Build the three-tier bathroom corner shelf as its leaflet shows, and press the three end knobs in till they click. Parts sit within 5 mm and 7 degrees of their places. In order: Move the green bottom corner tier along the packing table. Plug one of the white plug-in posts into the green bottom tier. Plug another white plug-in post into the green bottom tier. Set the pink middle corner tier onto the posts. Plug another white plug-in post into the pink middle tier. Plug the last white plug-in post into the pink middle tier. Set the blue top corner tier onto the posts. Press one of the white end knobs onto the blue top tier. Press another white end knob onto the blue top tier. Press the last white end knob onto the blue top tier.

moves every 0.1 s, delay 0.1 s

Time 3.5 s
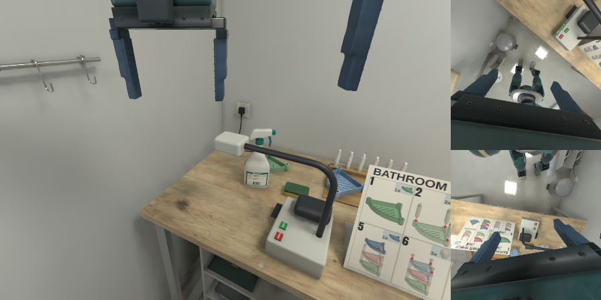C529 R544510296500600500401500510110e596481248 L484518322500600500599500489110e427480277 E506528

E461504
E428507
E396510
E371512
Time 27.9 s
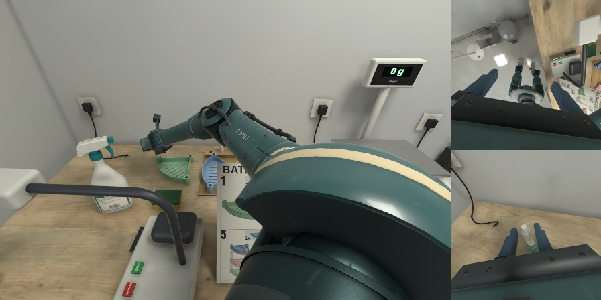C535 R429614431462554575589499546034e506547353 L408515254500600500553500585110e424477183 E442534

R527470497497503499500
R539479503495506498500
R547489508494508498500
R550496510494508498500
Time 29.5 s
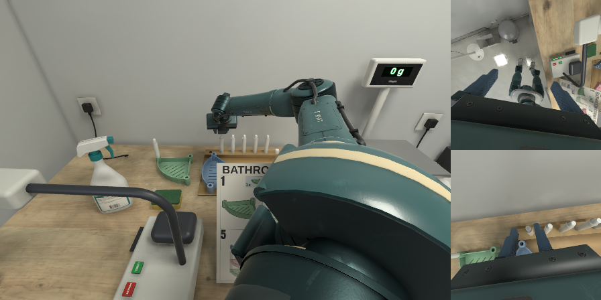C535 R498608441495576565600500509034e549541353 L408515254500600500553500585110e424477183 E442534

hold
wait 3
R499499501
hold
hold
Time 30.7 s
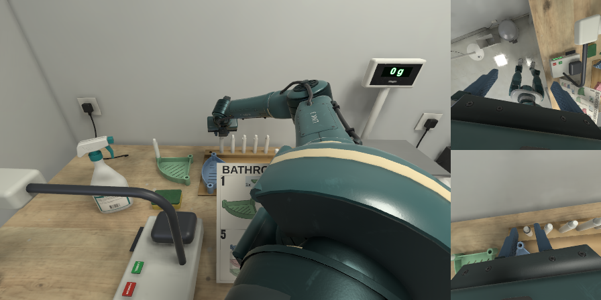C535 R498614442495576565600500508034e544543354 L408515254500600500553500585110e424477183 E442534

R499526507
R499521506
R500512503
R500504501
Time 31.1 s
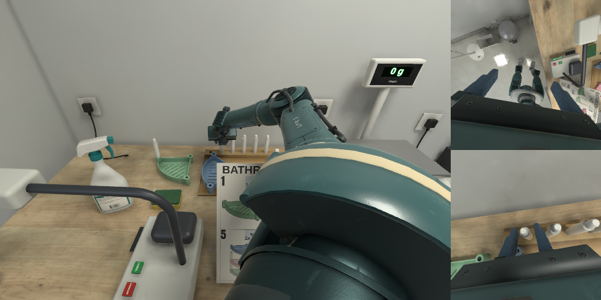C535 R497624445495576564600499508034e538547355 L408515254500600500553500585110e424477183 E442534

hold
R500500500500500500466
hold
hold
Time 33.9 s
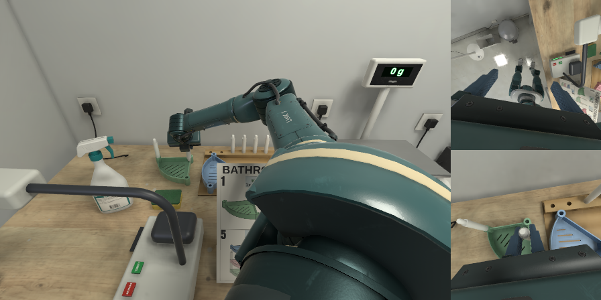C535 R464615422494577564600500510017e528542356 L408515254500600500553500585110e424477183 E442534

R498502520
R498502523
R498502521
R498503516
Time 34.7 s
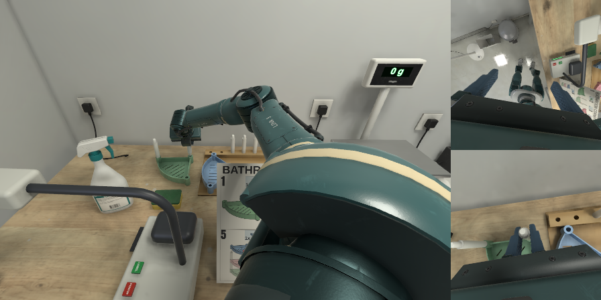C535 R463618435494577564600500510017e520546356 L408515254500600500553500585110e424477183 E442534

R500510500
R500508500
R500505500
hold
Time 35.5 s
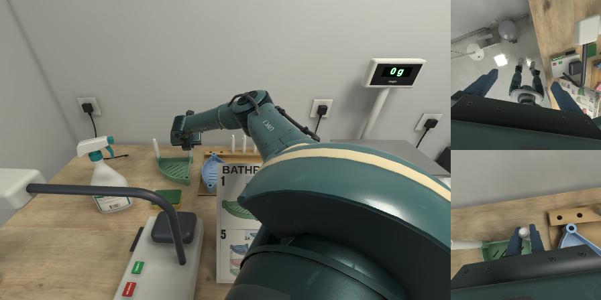C535 R463622435494576564600500510019e518548356 L408515254500600500553500585110e424477183 E442534

hold
hold
hold
hold
R500494498
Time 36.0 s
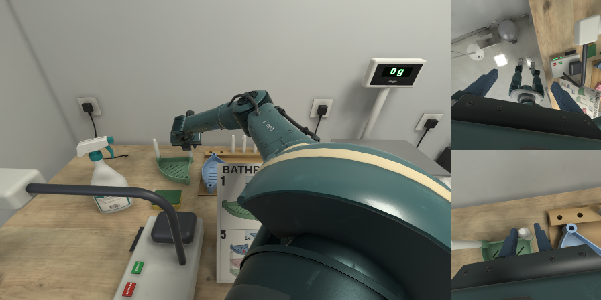C535 R463623435494576564600500510034e518548356 L408515254500600500553500585110e424477183 E442534

R501484495
R502473492
R504464490
R514463491499501500500e526481500
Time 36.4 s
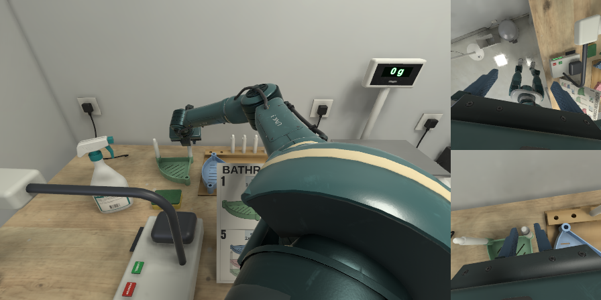C535 R464612431494576564600500510034e525543356 L408515254500600500553500585110e424477183 E442534

R530468496498504500500
R543475500497506500500
R550481502496506500500
R553487503494506500500
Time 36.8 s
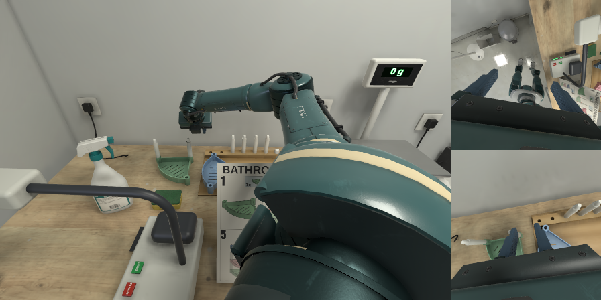C535 R481600430498579562600500503034e541539355 L408515254500600500553500585110e424477183 E442534

R554492504492506500500
R554495505490506500500
R554499506489506500500
R553504507490506501500
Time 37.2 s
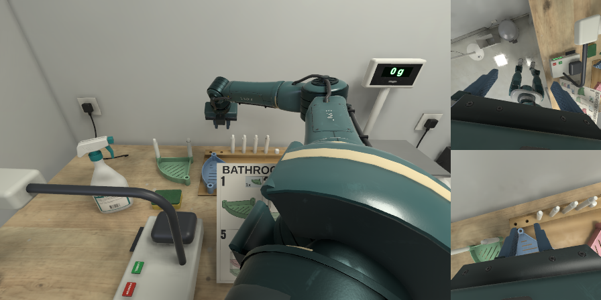C535 R505597433503586550600500493034e554540351 L408515254500600500553500585110e424477183 E442534

R552510510491505501500
R550515512493504500500
R546519514496503500500
R539520514498502500500
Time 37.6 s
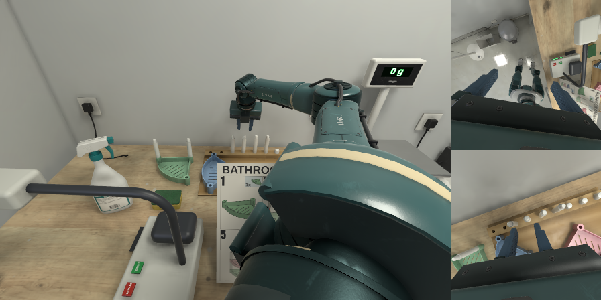C535 R526603437505591540599500487034e558542350 L408515254500600500553500585110e424477182 E442534

R530517512499502499500
R517511507
R507505503
R501500501500500500500
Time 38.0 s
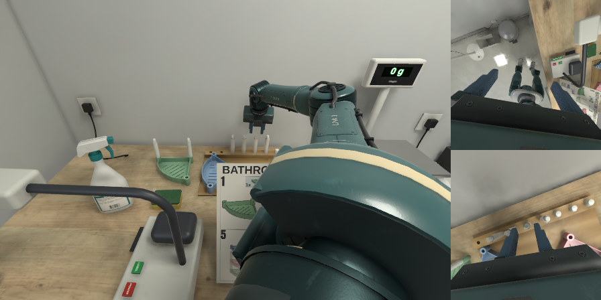C535 R535609441507592539599499485034e557543350 L408515254500600500553500585110e424477182 E442534

hold
hold
R500511501
R500522503
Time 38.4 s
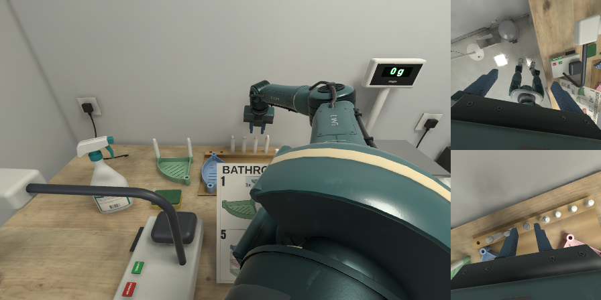C535 R535610441507592539599499485034e556543351 L408515254500600500553500585110e424477183 E442534

R500527504
R500527505
R501526504e482506507
R500522504
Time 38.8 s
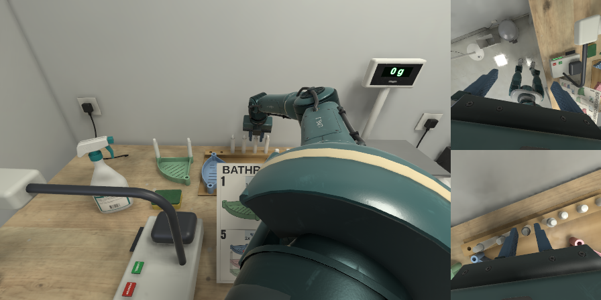C535 R536622443507592538599499485034e549546353 L408515254500600500553500585110e424477183 E442534

R500511503
hold
R500500500
R500500500500500500466
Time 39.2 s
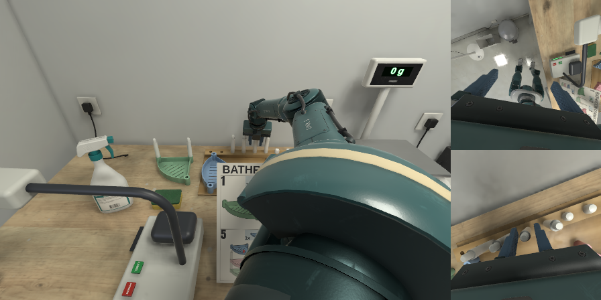C535 R536625443507592539599499485034e546547354 L408515254500600500553500585110e424477183 E442534

hold
hold
R500500500
hold
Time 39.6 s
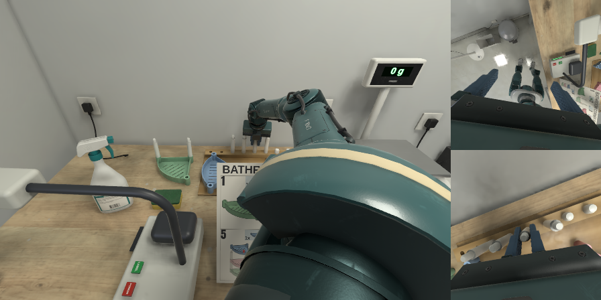C535 R536625443507592539599499485017e546547354 L408515254500600500553500585110e424477183 E442534

hold
R500498500
R500489500
R500480497
R500476486499499501500
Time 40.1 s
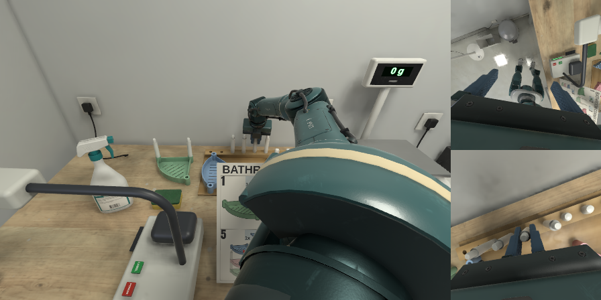C535 R536621443507592539599499486017e549545353 L408515254500600500553500585110e424477183 E442534

R498475474
R491476464498499501500
R481477459
R471481461498499500500
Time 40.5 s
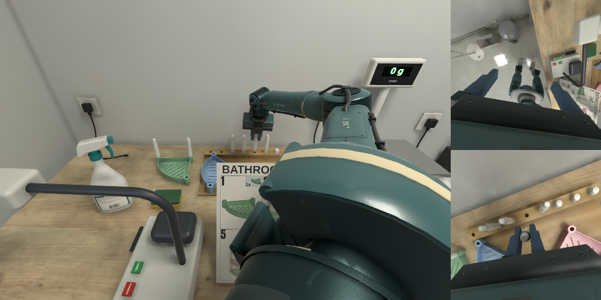C535 R531610429505592538599500487017e566544345 L408515254500600500553500585110e423477183 E442534

R463484464497499500500
R458488466496500500500
R455490468496500500500
R453494470496500500500
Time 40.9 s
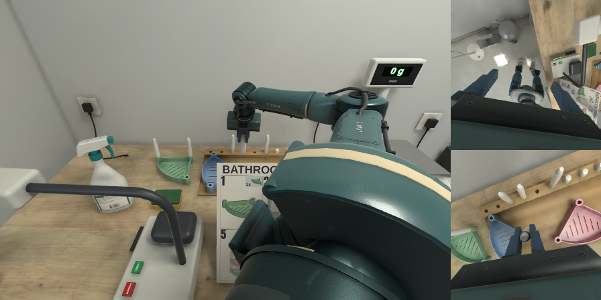C535 R514604414504594535599500488017e566544345 L408515254500600500553500585110e424477183 E442534

R451498472496500500500
R451502474497500500500
R451507476498499500500
R451512478501497500500e468491511
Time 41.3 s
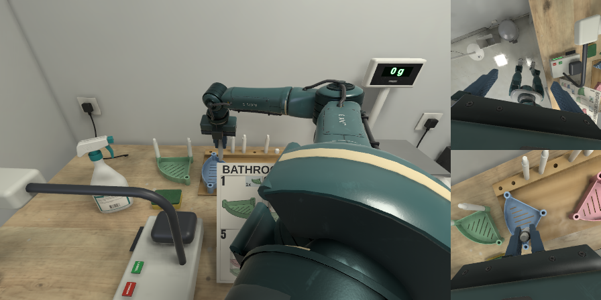C535 R492604403504595531599500488017e555541351 L408515254500600500553500585110e424477183 E442534

R451515481504495500500e467490510
R453517484505494501500
R456519485505494500500
R464518488504496500500
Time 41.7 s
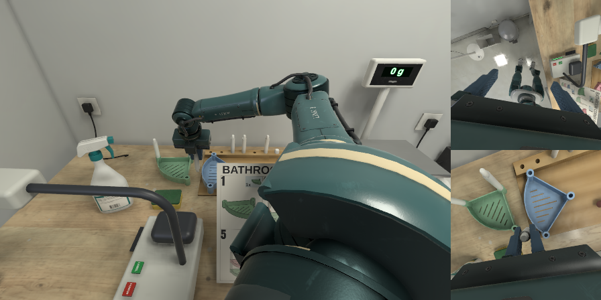C535 R472612395502593537600500496017e540539355 L408515254500600500553500585110e424477183 E442534

R474513493503497500500
R487507496
hold
hold
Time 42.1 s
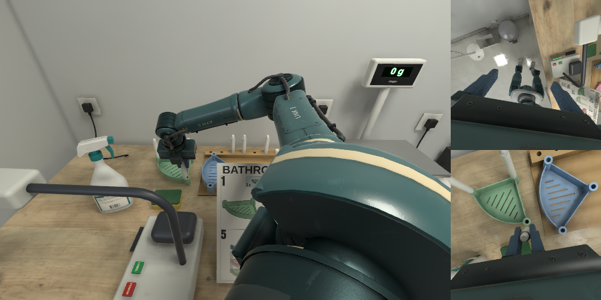C535 R465616393501592539600500499017e533539356 L408515254500600500553500585110e424477183 E442534

hold
hold
hold
R500501506
R500503512
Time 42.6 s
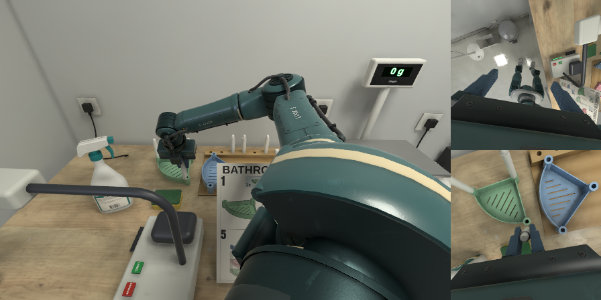C535 R465616394501592539600500499017e533539356 L408515254500600500553500585110e424477183 E442534

R500504514
R501503512
R501504507
R500507503
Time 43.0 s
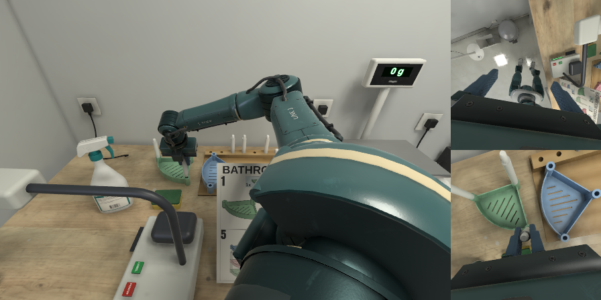C535 R465618399501592539600500499017e531540356 L408515254500600500553500585110e424477183 E442534

R500509500
R500510500
R500510500
R500509500
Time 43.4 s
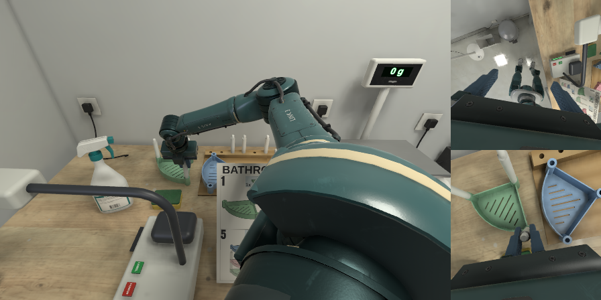C535 R465622399501592539600500499017e530542356 L408515254500600500553500585110e424477183 E442534

R500505500
hold
hold
hold
R500501500500500500517
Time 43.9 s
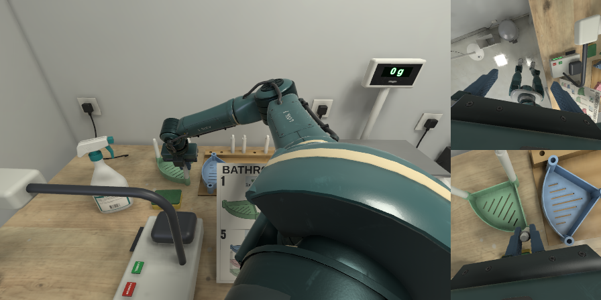C535 R465623399501592539600500499017e530542356 L408515254500600500553500585110e424477183 E442534

hold
hold
hold
hold
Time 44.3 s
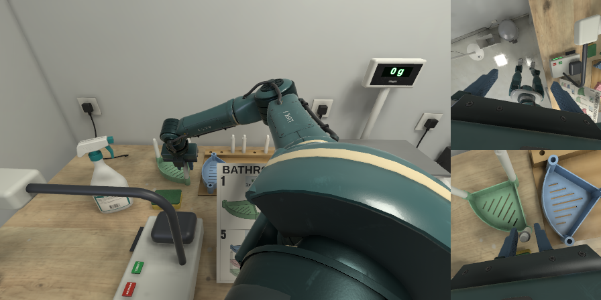C535 R465623399501592539600500499034e530542356 L408515254500600500553500585110e424477183 E442534

hold
R500495499
R500485497
R501473496
R503464494
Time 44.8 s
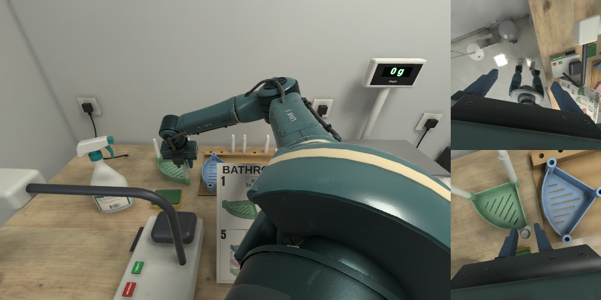C535 R465617398501592540600500499034e532540356 L408515254500600500553500585110e424477183 E442534

R513465494499498500490
R530475497497496500500
R543485500496495500500
R550491501496494500500
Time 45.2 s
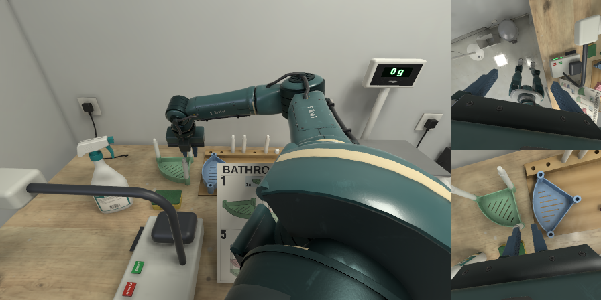C535 R476605396499593537600500504024e547539354 L408515254500600500553500585110e424477183 E442534

R552495501497493499500
R551496502497493500500
R551498503495493499500
R552500503494492499500e535514477
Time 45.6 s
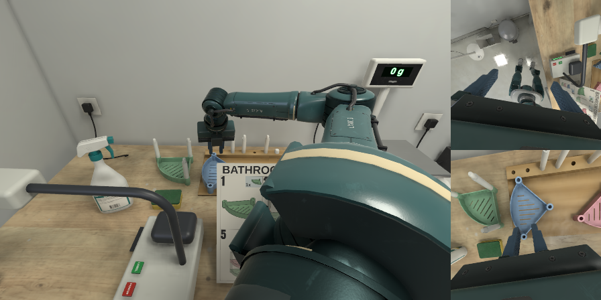C535 R499603397496595531599500514024e567544345 L408515254500600500553500585110e424477183 E442534

R552502504493490498500e530517478
R552504505493489498500e525513480
R551506506493489498500e519509483
R551509505492489498500e515509485
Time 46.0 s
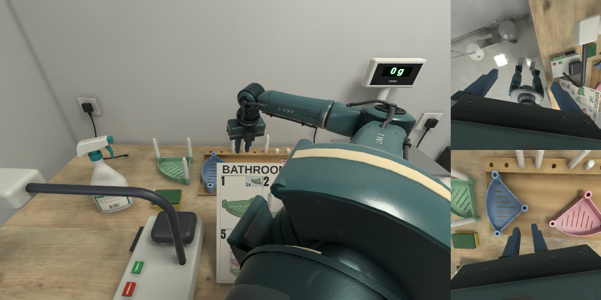C535 R522604399494598520596500529024e579550336 L408515254500600500553500585110e424477183 E442534

R550511504493488498500
R551513504495488497500
R550514504496489497500
R549516503496489497500
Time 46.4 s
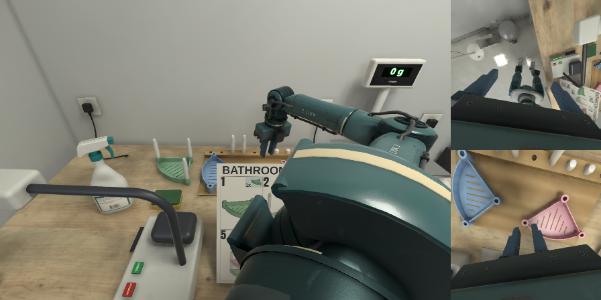C535 R544610401495599510589500545024e584552330 L408515254500600500553500585110e423477182 E442534

R550517503496489497500e506505492
R549518502497489497500
R548518502497489497500
R547518502497490497500
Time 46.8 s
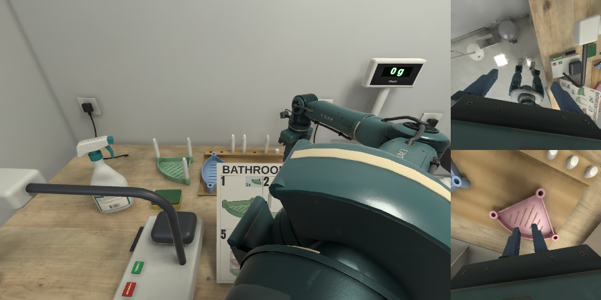C535 R566618402498600504580499559024e586553328 L408515254500600500553500585110e424477183 E442534

R541516502497491498500
R531511501498493498500
R519507501499495499500
R508503500
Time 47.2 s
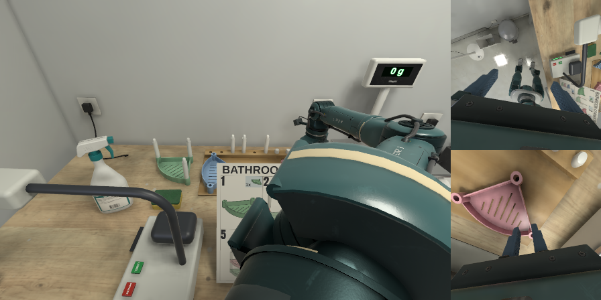C535 R580623402500600500573500568024e585553329 L408515254500600500553500585110e424477183 E442534

hold
hold
R500500500
R500505501500500499500e499503499
R500513501e497506502
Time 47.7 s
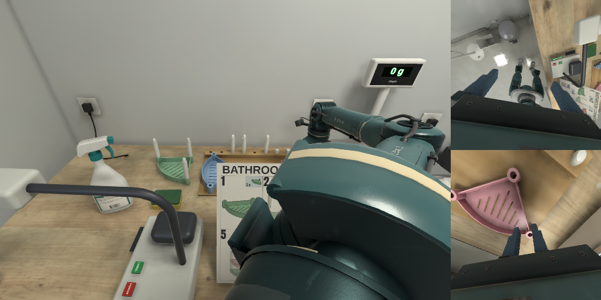C535 R580623402500600500573500568024e585553329 L408515254500600500553500585110e424478183 E442534

R500520501500499500500
R500524501
R500524501
R501521501
